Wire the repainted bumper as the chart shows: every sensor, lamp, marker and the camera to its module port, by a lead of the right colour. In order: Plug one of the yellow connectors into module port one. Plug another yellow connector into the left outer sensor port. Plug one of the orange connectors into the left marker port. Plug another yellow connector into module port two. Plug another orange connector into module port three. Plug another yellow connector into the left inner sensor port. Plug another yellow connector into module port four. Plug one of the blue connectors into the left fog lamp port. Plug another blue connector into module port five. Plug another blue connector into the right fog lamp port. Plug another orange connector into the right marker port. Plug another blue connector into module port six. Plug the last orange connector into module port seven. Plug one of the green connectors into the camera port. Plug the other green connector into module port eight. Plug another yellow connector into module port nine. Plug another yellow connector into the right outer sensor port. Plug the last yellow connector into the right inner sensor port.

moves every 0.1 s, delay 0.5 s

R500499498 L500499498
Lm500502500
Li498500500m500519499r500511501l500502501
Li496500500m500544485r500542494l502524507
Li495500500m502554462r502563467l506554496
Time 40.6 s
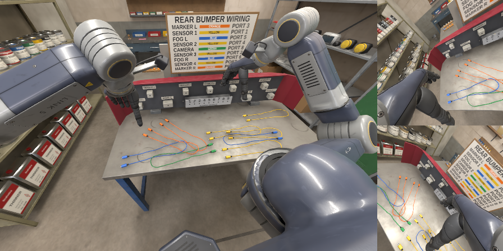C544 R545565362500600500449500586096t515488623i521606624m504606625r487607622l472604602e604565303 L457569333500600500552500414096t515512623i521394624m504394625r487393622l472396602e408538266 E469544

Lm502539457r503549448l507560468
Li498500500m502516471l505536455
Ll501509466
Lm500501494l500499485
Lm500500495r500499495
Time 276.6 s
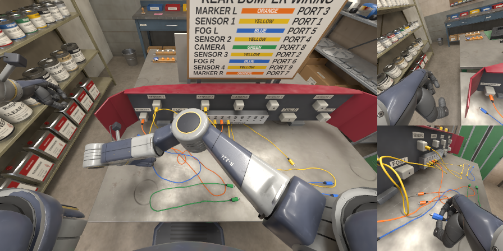C552 R461639315495593538600503506002t518534606i518558608m507545563r490543556l478541551e506569296 L391583338533593519551500414015t518474606i517431607m506456574r490459566l478460559e380583243 E500552

R538510527498505517500t501508496i502490494
R529515526499504512500
R519515524500503508500
R509513522t501509496
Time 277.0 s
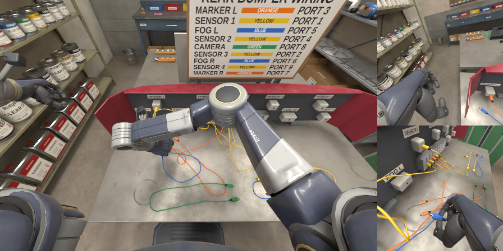C552 R474632324474589537596527503002t518534606i518558608m507545563r490543556l478541551e528561310 L391583338533593519550500414015t518474606i517431607m506456574r490459566l478460559e379583243 E500552

R503510519t500508496
R501506512
R501504506
R501502503500500500500
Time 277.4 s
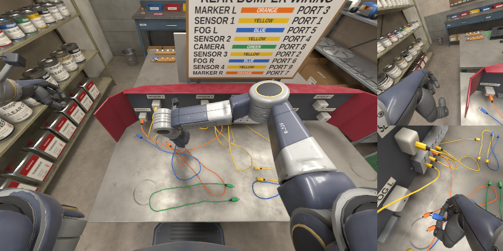C552 R487636336457582537588548496003t518534606i518558608m507545563r490543556l478541551e556562315 L390583338533593519551500414015t518474606i517431607m506456574r490459566l478460559e379583243 E500552

R501500500
R501499499
hold
R501499501
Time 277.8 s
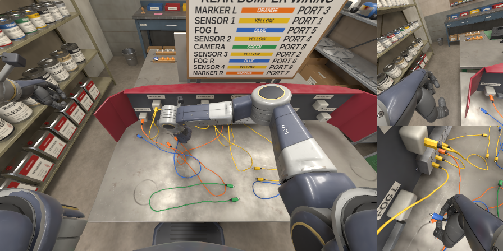C552 R489640343456581538587550495003t518534606i518558608m507545563r490543556l478541551e559565315 L390583338533593519551500414015t518474606i517431607m506456574r490459566l478460559e379583242 E500552

R501499507500499501500
R501499514
R502499519500498500500
R502499520500498500500
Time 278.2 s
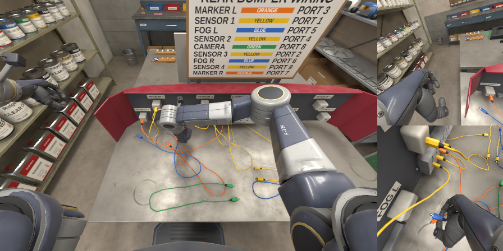C552 R488640344456581537587550495003t518534606i518558608m507545563r490543556l478541551e558565315 L390583338533593519551500414015t518474606i517431607m506456574r490459566l478460559e379583243 E500552

R501499517
R501499512
R501499508t501509496i502490495
R501499506
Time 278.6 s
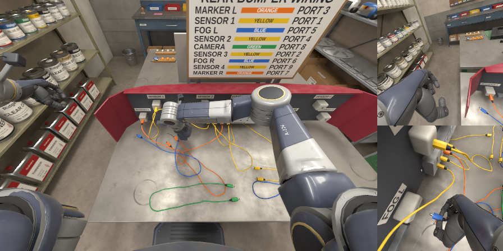C552 R488640348455581537586550496003t518534606i518558608m507545563r490543556l478541551e559565315 L390583338533593519551500414015t518474606i517431607m506456574r490459566l478460559e379583243 E500552

R500499506
R500499507
R500498508t501511495i502488494
R499498510t502513494i503487493
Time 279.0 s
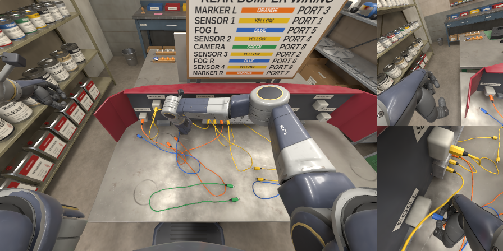C552 R489640355454581536586550497003t518534606i518558608m507545563r490543556l478541551e558565315 L390583338533593519551500414015t518474606i517431607m506456574r490459566l478460559e379583243 E500552

R499498511t502514492i503485491
R500499510t504516491i504483489
R500499509t504517491i504481488
Rt504519489i504479486
